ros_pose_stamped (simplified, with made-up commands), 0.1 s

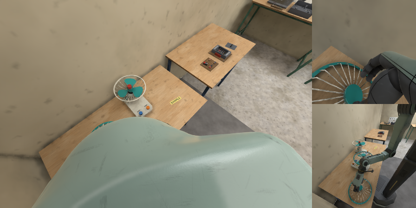R 142 451 98, 0 0 -100, -26 97 0, 62, tips 19 15 148, 31 96 150, 8 97 150, -13 48 79. Base. Camera 88 -26 975, 42 -19 -89, -40 -92 0
pose: {position: {x: 0.1422, y: 0.4512, z: 0.0979}, orientation: {x: -0.130, y: 0.991, z: 0.002, w: 0.002}}
gripper: {position: 0.0620}
thumb: {thumb_x: 0.0194, thumb_y: 0.0155, thumb_z: 0.1484}
index: {index_x: 0.0312, index_y: 0.0961, index_z: 0.1496}
middle: {middle_x: 0.0084, middle_y: 0.0971, middle_z: 0.1501}
ring: {ring_x: -0.0134, ring_y: 0.0483, ring_z: 0.0793}
base: {forward: 0.0000, left: 0.0000, turn_left: 0.000}

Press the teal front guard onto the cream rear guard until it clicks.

pose: {position: {x: 0.1414, y: 0.4494, z: 0.0817}, orientation: {x: -0.130, y: 0.992, z: 0.002, w: 0.002}}
gripper: {position: 0.0622}
thumb: {thumb_x: 0.0195, thumb_y: 0.0153, thumb_z: 0.1484}
index: {index_x: 0.0311, index_y: 0.0962, index_z: 0.1496}
